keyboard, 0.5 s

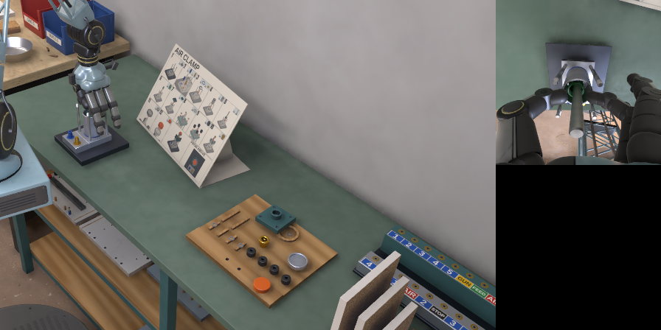R -387 1060 1575, 0 100 0, 68 0 -73, 31, tips 0 -30 158, 30 95 176, 0 24 160, -30 96 176. Camera 1187, 6 61 79, 100 -10 0

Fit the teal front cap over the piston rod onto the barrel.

> d6 r71 s3 z13 thumb 0 -4 0 index 0 25 -16 middle 0 7 0 ring 0 26 -16
